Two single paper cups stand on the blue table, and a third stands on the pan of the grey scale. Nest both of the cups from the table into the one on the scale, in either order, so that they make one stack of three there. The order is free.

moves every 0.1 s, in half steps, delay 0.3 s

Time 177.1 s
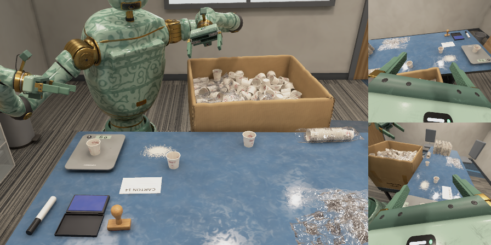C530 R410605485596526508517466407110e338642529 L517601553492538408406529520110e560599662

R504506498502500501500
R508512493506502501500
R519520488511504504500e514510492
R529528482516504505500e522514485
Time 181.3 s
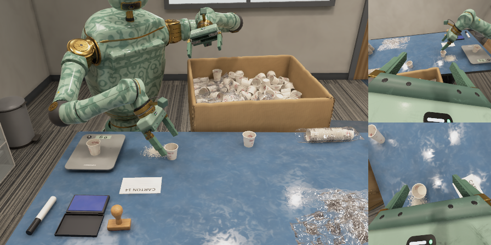C530 R485652474553584485473500404110e391633498 L517601553492538408406528520110e560599662

R498512524
R497508512500498500500
R499502506
hold
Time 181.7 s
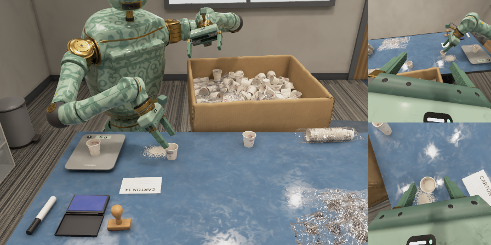C530 R484654483553584487477500403070e389635499 L517601553492538408406529520110e560599662

R499500502
hold
hold
R507516500
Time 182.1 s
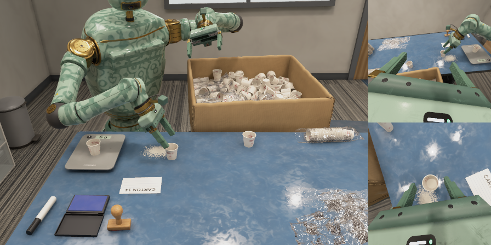C530 R484656485553584488478500403070e388636499 L517601553492538408406529520110e560599662

R513530498
R510532499
R503522499500500500486
R500514500
R500506500
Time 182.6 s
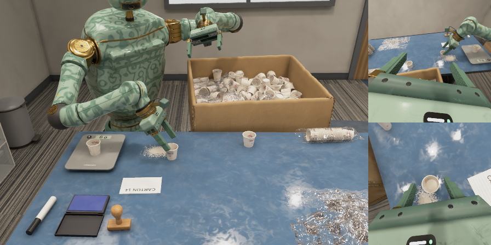C530 R485659484553584488478500403070e389638500 L517601553492538408406529520110e560599662

hold
hold
hold
hold
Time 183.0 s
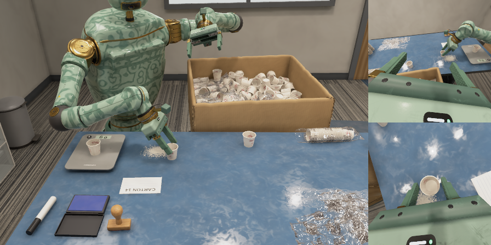C530 R486663484553584488478500403056e389640501 L517601553492538408406529520110e560599662

R499500502500500500486
hold
hold
R500498500
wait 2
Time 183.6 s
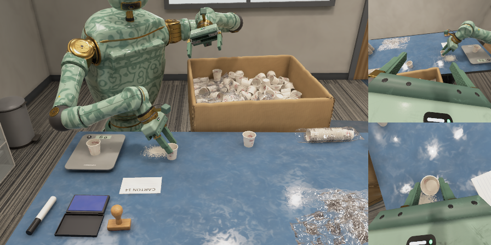C530 R486663484553584488478500403045e389640501 L517601553492538408406529520110e560599662

hold
R496484502
R492464502
R486444504
R478430506
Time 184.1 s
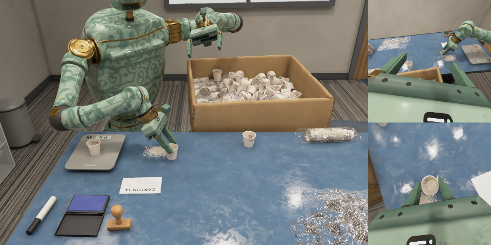C530 R486663484553584488478500403043e389639501 L517601553492538408406529520110e560599662

R458424513500500500500
R437426517
R419444520
R407466525e417484512
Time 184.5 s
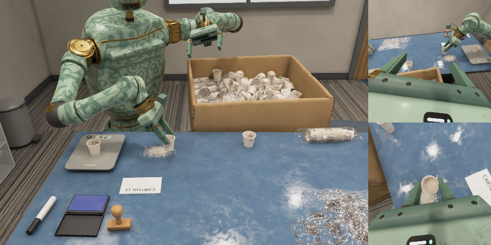C530 R483652485553584488478500403043e388634498 L517601553492538408406528520110e560599662

R399484527
R397496526500500500500
R397502526
R398504524e371420559
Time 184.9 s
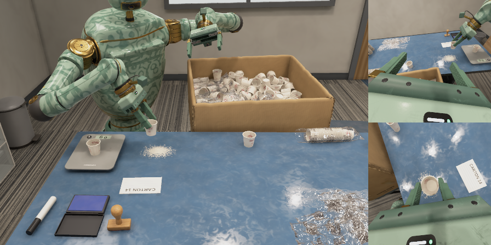C530 R466640489553584487477500403043e373627498 L517601553492538408406528520110e560599662

R418504522e385360563
R440504520e417316567
R449504516e450334570
R447502515e469378570
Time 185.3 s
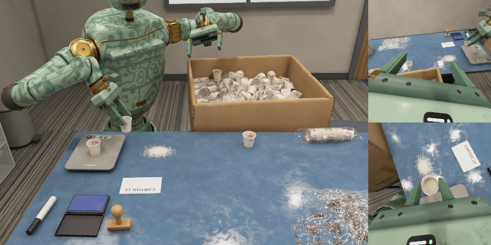C530 R442640495553584487477499403043e341608512 L517601553492538408406529520110e560599662

R436504514e467418576
R434508515
R445508514
R462506510
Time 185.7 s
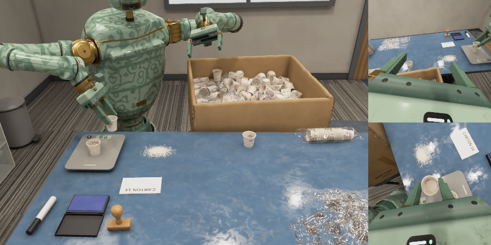C530 R432640498553584487477500403043e333584523 L518601553492538408406528520110e560599662

R478504506
R489502503
hold
hold
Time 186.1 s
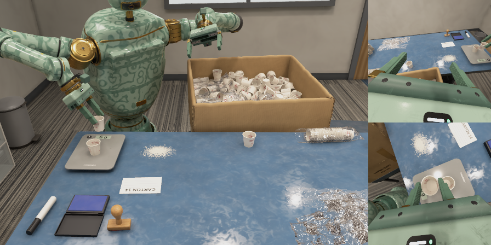C530 R420642501554583487477500403043e328575537 L517601553492538408406528520110e560599662

hold
R497502482
R493504461
R492508449
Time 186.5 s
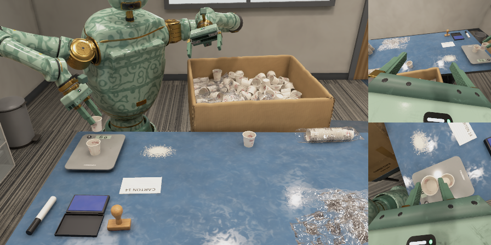C530 R419642501553584487477500403043e327574538 L517601553492538408406529520110e560599662

R493514448
R494524462
R496532479
R498534492
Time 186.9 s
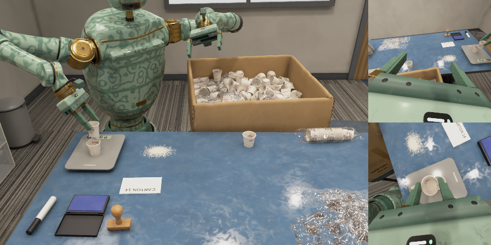C530 R418644493553584488477500403043e328577535 L517601553492538408406529520110e560599662

R498532496
R497530501
R499526502
R499516502
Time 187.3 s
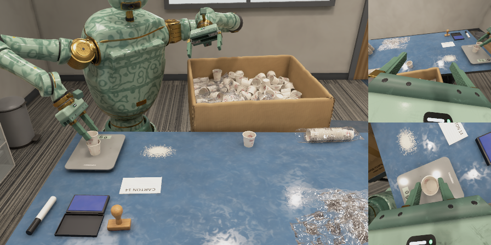C530 R417651488553584488477500403043e329580530 L517601553492538408406529520110e560599662

R499506502
R500502500
hold
hold
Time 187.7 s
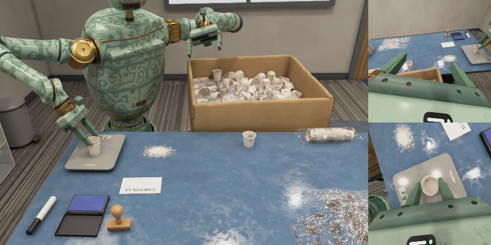C530 R417656488553584488477500403043e330582529 L517601553492538408406529520110e560599662

hold
hold
hold
R499500502500500500527
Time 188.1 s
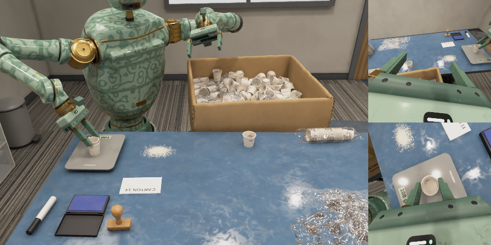C530 R417656488553584488477500403043e330582528 L517601553492538408406529520110e560599662

hold
hold
hold
R503488502
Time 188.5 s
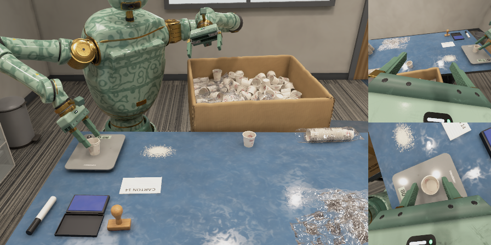C530 R417656488553584488477500403070e330582528 L517601553492538408406529520110e560599662

R509470501
R530460504
R560464507
R589476510499496497500
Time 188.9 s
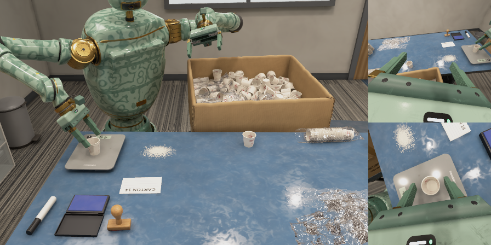C530 R417654488553584488477500403070e330582529 L517601553492538408406529520110e560599662

R605488510499496495500
R608496510500496493500e567676421
R609498508500498493500e596678431
R614496511499498495500
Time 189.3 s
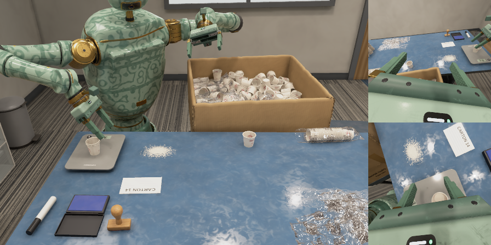C530 R433648490554583488479500402070e334589521 L517601553492538408406529520110e560599662

R616496515499496495500
R615496514499494495500
R613498513497494494500
R612498514497494494500
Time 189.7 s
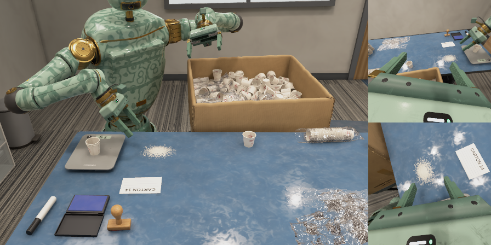C530 R460647492558580490481501402070e360627503 L517601553492538408406529520110e560599662

R610498513499494495500
R611498512497494494500
R611500512497494494500
R611500512497496494500
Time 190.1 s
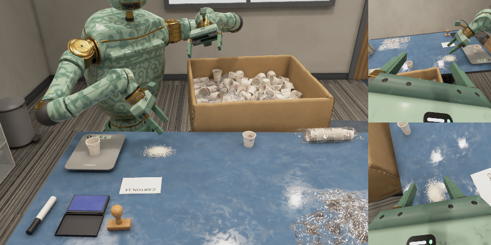C530 R485647495562578492485501401070e385634499 L517601553492538408406529520110e560599662

R611498512497496494500
R611498512497494494500
R610500513497494494500
R610504511497496494500e589482526
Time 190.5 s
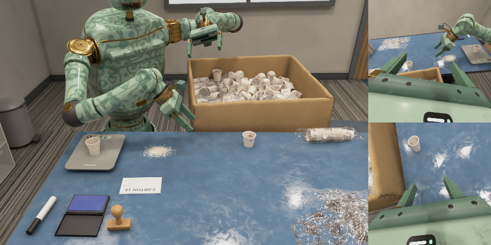C530 R507647497565576493488501401070e402635499 L517601553492538408406529520110e560599662

R611508509497496494500e588480532
R603514509499496495500
R593520508499496495500
R573520506
